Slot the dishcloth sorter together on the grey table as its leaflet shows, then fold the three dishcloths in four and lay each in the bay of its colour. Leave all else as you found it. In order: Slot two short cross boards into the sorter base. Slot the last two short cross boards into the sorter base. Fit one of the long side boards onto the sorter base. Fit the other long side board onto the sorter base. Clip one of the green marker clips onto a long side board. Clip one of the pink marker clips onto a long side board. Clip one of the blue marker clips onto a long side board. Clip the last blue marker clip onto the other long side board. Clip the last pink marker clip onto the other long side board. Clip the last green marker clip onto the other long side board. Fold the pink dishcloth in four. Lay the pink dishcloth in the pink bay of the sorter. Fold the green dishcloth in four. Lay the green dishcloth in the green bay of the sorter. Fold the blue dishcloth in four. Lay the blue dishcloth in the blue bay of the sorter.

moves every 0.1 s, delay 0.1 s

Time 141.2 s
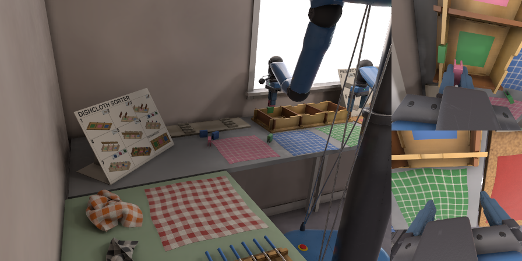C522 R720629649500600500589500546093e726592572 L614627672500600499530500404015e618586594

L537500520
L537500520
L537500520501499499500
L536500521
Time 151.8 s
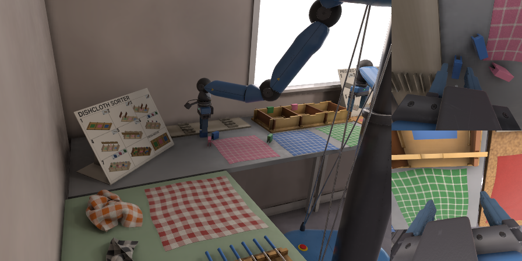C522 R720629649500600500589500546093e726592572 L510647613500600500519500402036e581583577

L500510500
L500507500500500500500
L500504499
hold
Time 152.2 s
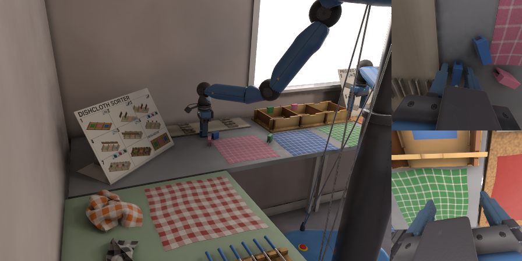C522 R720629649500600500589500546093e726592572 L510651613500600500519500402036e581582577

L500500500
hold
hold
L500500500500500500464
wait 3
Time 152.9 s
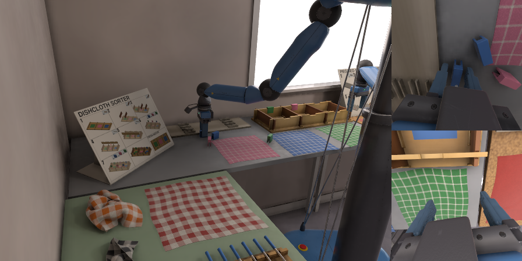C522 R720629649500600500589500546093e726592572 L510651613500600500519500402025e581582577

hold
hold
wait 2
L500495500
L500488500
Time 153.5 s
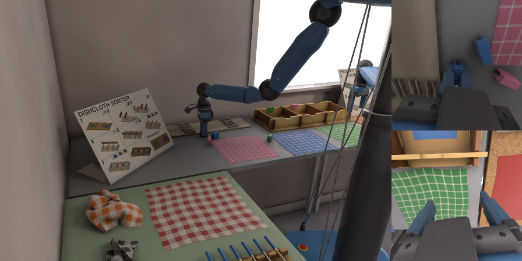C522 R720629649500600500589500546093e726592572 L510651613500600500519500402015e581582577

L501479500
L504472502
L514471507500499499500
L524476513500497499500
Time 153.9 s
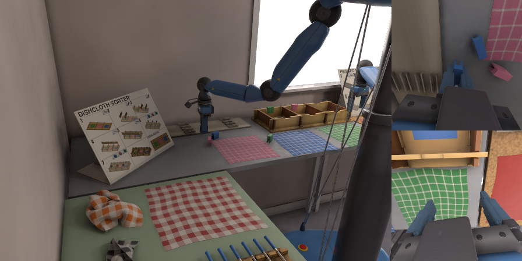C522 R719629649500600500589500546093e726592572 L511641613500600500520500402015e583584577

L532482518500496500500
L536485522500496500500
L538487523500496499500
L539488522500496499500
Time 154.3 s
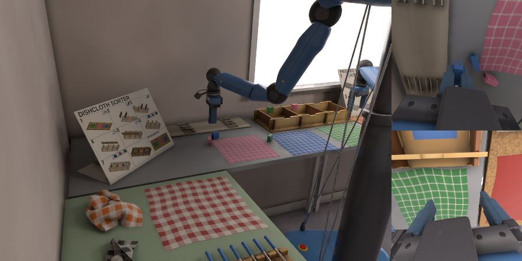C522 R720629649500600500589500546093e726592572 L527632623500600500526500403015e592587577

L540490521500496499500
L540493521
L541496521500498500500
L541499521500498500500
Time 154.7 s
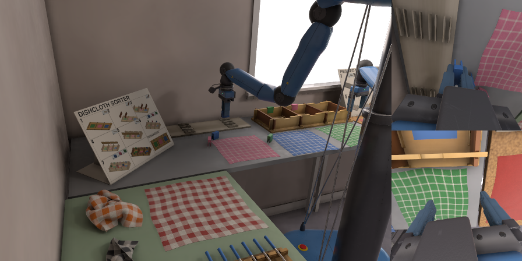C522 R720629649500600500589500546093e726592572 L543629631500600500530500405015e600589577

L542500520
L542499520500499499500
L541499520
L541499520501499500500
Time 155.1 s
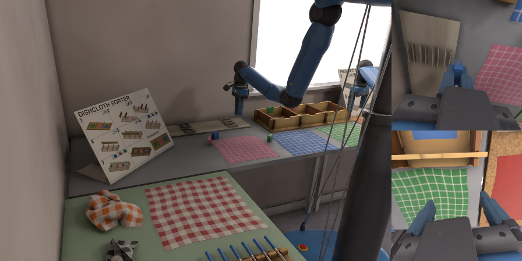C522 R720629649500600500589500546093e726592572 L564628641500600499532500405015e607591577

L541500520501498500500
L542500520500498499500
L541499520
L541499520500499499500
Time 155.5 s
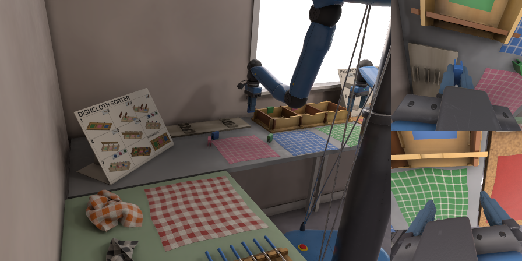C522 R720629649500600500589500546093e726592572 L580628648500600500534500406015e612591578

L541499520
L541499520500499500500
L542499520501498500500
L542499520
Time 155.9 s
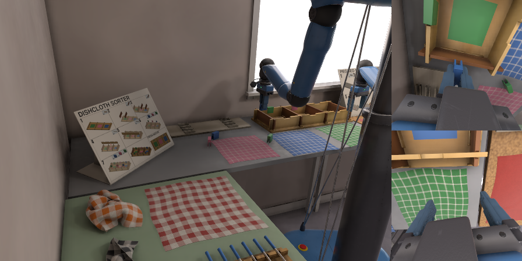C522 R720629649500600500589500546093e726592572 L598628657499600500536500407015e616590582

L541499520500499499500
L541499520500499499500
L541499520500499499500
L541499520500499500500
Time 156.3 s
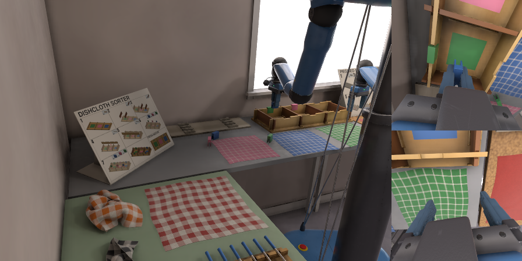C522 R720629649500600500589500546093e726592572 L617628665500600500538500407015e620588589

L542498520500498500500
L541499520
L534499517501499499500
L526499512
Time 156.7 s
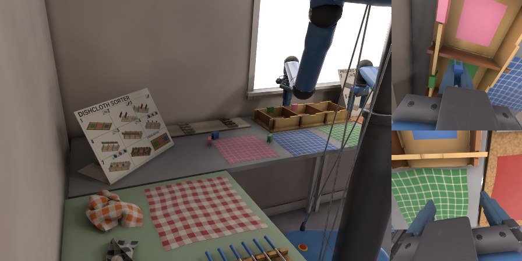C522 R720629649500600500589500546093e726592572 L635628674500600499539500408015e626585597

L517499508
L510499505
L505500502
hold
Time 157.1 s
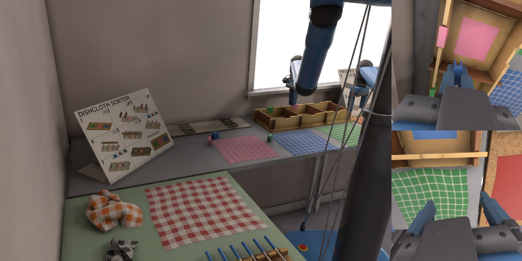C522 R720629649500600500589500546093e726592572 L642628677500600500540500408015e628583600

L500499500
hold
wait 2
B502496497
B506484490
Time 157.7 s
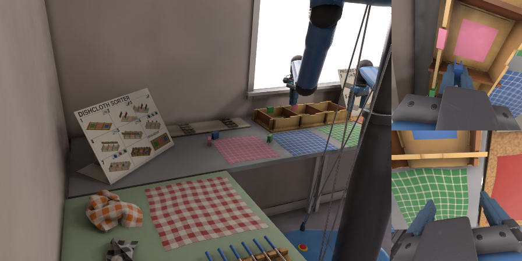C522 R720629649500600500589500546093e727592572 L642627677500600500540500408015e629583600

B511470481
B515461475
B515460473
B512468479
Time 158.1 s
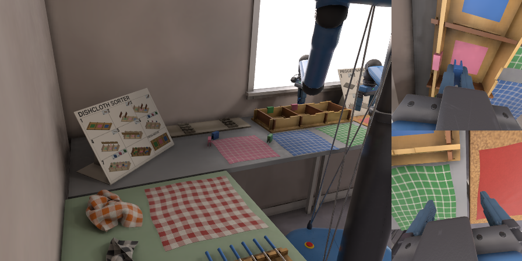C522 R740629650500600500591500540093e745592573 L664627683501600500534500406015e648583608

L498499499500499500500 B507484489
hold
L489499497
hold
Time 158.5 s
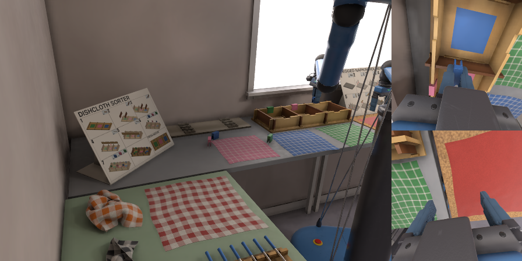C522 R750629650500600500593500538093e750592573 L675627685500600500532500405015e654583610

hold
hold
L506500501
hold
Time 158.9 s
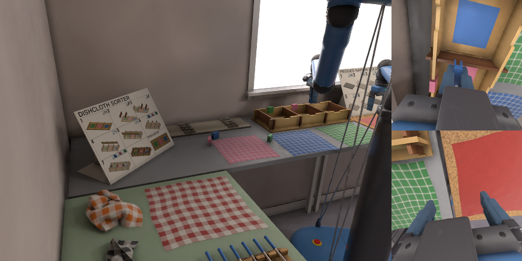C522 R750629650500600500593500538093e750592573 L675627686500600500532500405015e654583610

hold
hold
L501500503 B500500500
L507500509
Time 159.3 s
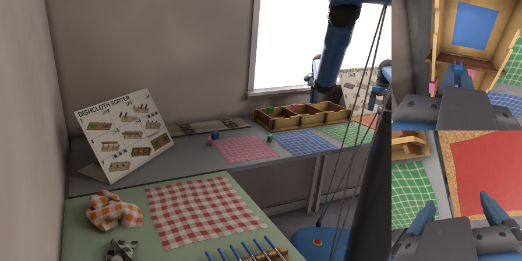C522 R749629650500600500593500538093e750592573 L674628686501600500532500405015e654583610

L512499517
L515499524
L517500529
L518501531
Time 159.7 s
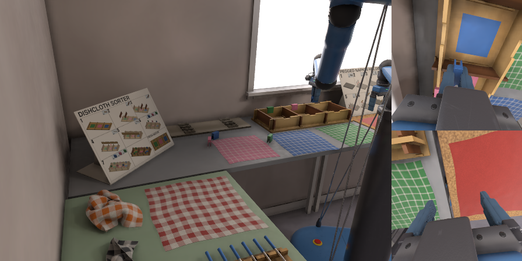C522 R750629650500600500593500538093e750592573 L682628696500600499532499405015e658576620

L517504525
L514507517
L511506509
L507504504
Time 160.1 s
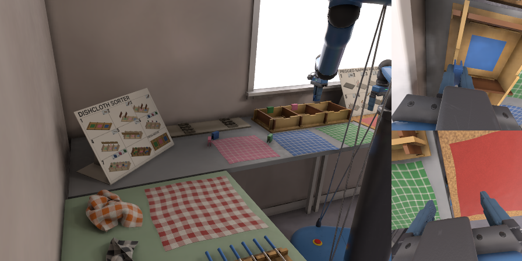C522 R750629651500600500593500538093e750592573 L687630704500600499532499405015e663569628

L503502502
hold
hold
hold
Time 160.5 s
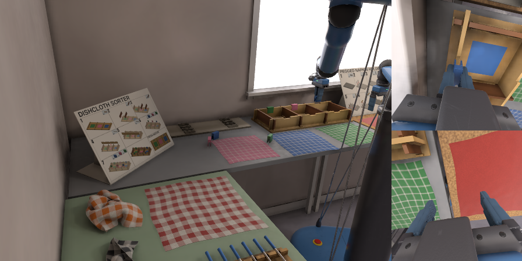C522 R750629650500600500593500538093e750592573 L688631705500600500532500405015e663568629

L500500499
hold
hold
hold
L500500500
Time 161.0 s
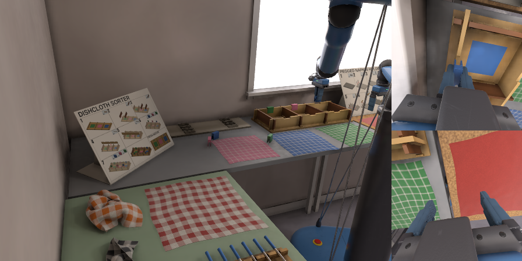C522 R750629650500600500593500538093e750592573 L688631704500600500532500405015e663568628

hold
L501501501
L501503501500501500500
L501504501
L501504501
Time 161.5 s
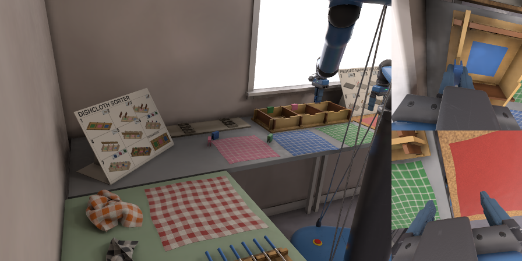C522 R750629650500600500593500538093e750592573 L689632705500600500531500405015e663568629

L501504500
L500505500
L500505500
L500505500
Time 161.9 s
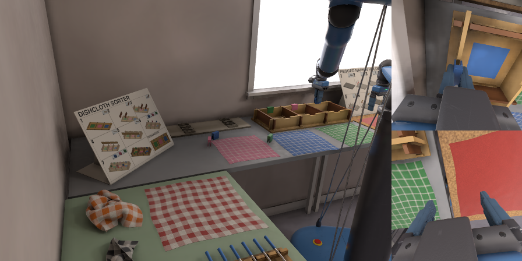C522 R750629650500600500593500538093e750592573 L689635705500600500531500405015e663567630

L500505499
L500506499
L500506500
L500505500
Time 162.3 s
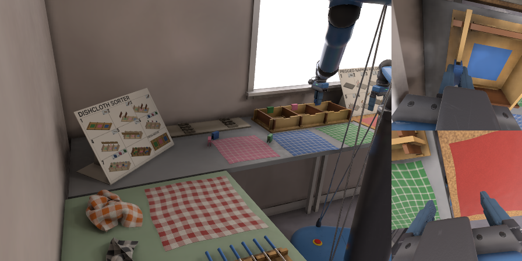C522 R750629650500600500593500538093e750592573 L689637705500600500531500405015e664567630

L500505500
L500506499
L500505500
L500505500
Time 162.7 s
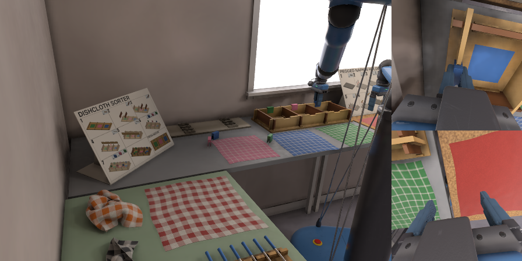C522 R750629650500600500593500538093e750592573 L689640705500600500531500405015e664566630

L499504500
L500504500
hold
L500505500
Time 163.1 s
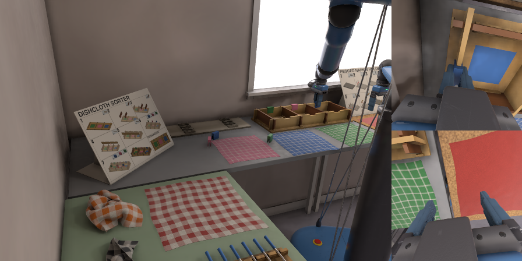C522 R750629650500600500593500538093e750592573 L689640705500600500531500405015e664566631

hold
hold
L500501501
hold
hold
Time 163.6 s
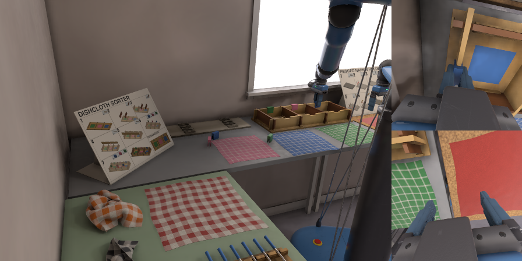C522 R750629650500600500593500538093e750592573 L689640705500600500531500405015e664566631

hold
L500500500
hold
hold
hold
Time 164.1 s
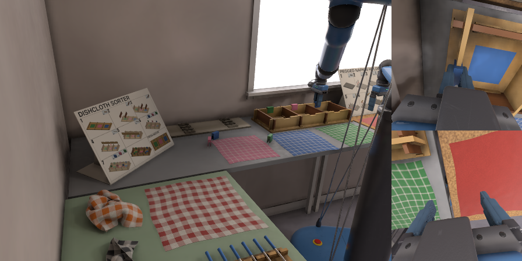C522 R750629650500600500593500538093e750592573 L689640705500600500531500405015e664566631

hold
L500500500500500500515
hold
hold
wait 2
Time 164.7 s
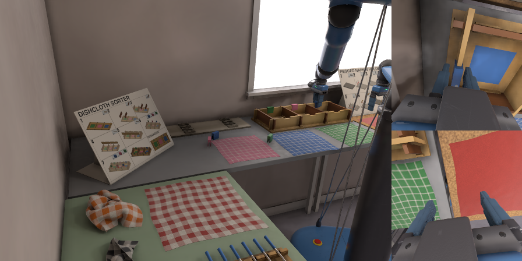C522 R750629650500600500593500538093e750592573 L689640705500600500531500405030e664566631

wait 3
L500498499
L499494499
L498485497
L494477495
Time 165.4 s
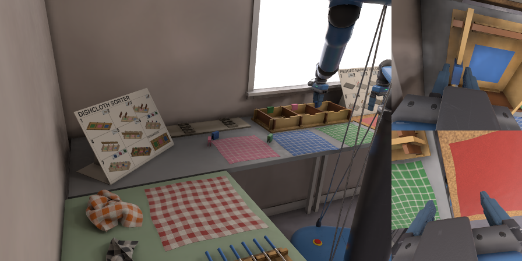C522 R750629650500600500593500538093e750592573 L689637705500600500531500405030e663567629

L484481488500499501500
L473489480
L466495475500499500500
L463498474500498500500
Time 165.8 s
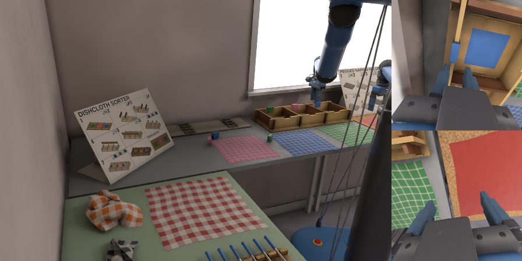C522 R750629650500600500593500538093e750592573 L678631697500600500532500405030e657577620

L462500473
L463500473499499500500
L463500473499498500500
L463500473
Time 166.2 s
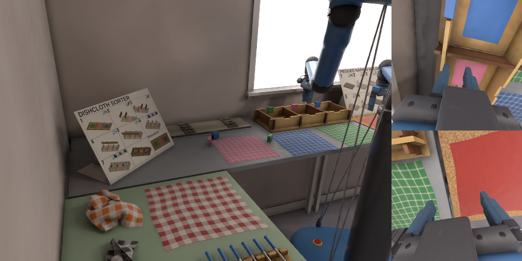C522 R750629650500600500593500538093e750592573 L662631686500600500535500406030e649585608

L462500473500498501500
L462500474500498501500
L461501475499497500500
L461501476499496500500
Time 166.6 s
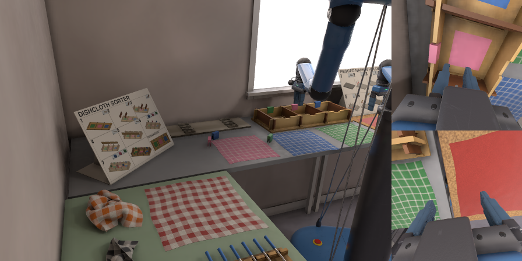C522 R750629650500600500593500538093e750592573 L645631675500600500538500408030e643589596

L461500476500495501500
L462500477500495501500
L462500477500496500500
L461500476500496500500
